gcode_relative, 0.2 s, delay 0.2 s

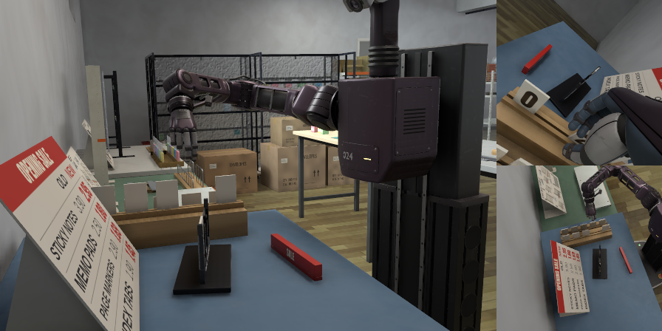R 405 -284 185, 0 2 -100, 30 95 2, 15, tips 13 26 105, 20 53 106, 5 53 105, -8 34 55, -18 32 50. Base. Camera 827 753 355, -48 -86 -17, -87 50 -3

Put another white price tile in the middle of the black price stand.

G91 G1 X-0.3 Y-1.4 Z-1.0 A0.0 B0.0 C0.4 S15.0
